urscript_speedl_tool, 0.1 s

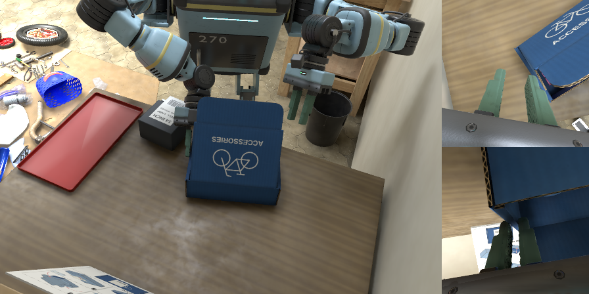R -38 822 732, -6 60 -79, 100 1 -7, 10. L 221 660 716, -17 85 -50, -62 31 72, 26. Base. Camera 906, 4 73 68, 100 -5 0

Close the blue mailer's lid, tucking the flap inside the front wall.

speedl(in_tool([0.000, 0.000, 0.000, 0.00, 0.00, 0.00]), a=5) # right
rq_move(240) # right
speedl(in_tool([0.068, -0.051, -0.039, -0.34, -0.32, 1.02]), a=5) # left
rq_move(186) # left
set_base([0.000, 0.000, 0.00])
